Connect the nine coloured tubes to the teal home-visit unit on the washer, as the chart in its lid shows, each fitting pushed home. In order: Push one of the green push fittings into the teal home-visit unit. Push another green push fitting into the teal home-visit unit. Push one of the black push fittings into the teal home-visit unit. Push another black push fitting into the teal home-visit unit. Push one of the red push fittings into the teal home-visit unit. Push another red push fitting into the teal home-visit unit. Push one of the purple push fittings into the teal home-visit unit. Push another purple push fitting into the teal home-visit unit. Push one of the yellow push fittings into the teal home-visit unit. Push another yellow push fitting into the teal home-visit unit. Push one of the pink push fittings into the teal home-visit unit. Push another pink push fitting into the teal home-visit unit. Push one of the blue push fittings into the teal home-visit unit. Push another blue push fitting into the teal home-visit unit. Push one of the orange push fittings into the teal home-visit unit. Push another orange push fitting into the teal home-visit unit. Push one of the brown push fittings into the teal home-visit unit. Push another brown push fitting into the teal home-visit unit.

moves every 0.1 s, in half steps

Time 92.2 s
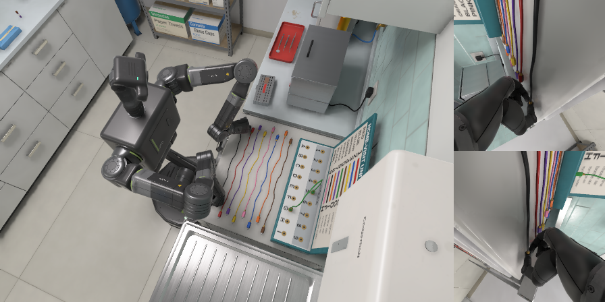C564 R460799325459557429589510456001t519534607i518558608m507544567r490540560l479540554e459719309 L497800434509557581402490517001t519465607i518442608m506457567r490460560l479461554e502712443

R496498500491500480500t500519487i504482488m500500497l500500498 L496496500497500480500t502479485i505520486m500500497r500499497l500499498
R496498500493500484500t500515490i503486491m500500497r500501497l500501498 L498496500497500484500t501481487i504518488m500500497l500499498
Rt499511493i502490494m500500497l500501498 L498498498499500490500t500485490i503515491m500500497r500499497l500499498
Rm500501498r499501498 Lt500490493i502511494m500499497l500499498
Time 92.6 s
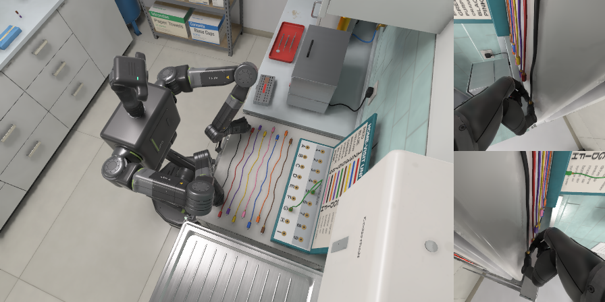C564 R460799325464557426590500456001t519534606i518558608m507544563r490541556l479541551e460720312 L497799434514558581402500518001t519465607i519442608m506457564r490459557l478459552e502715440

Rl500501499 Lr499499499
Lm500499499r499498499l500499499
Rt499510494m500501500r500502500l500501500
hold
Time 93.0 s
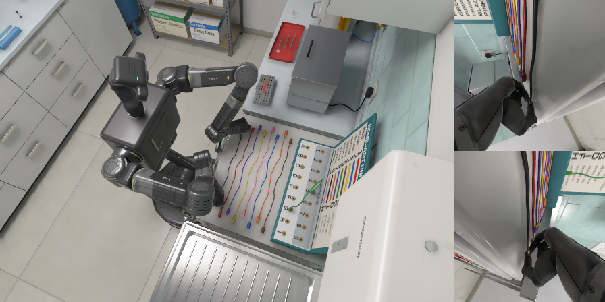C564 R460799325464557426590500456002t518534606i518558608m507545563r490543556l478542551e460720312 L497799434514557581402500518002t519466606i518442608m506455562r490457555l478458550e502715440

hold
L498498502
hold
hold
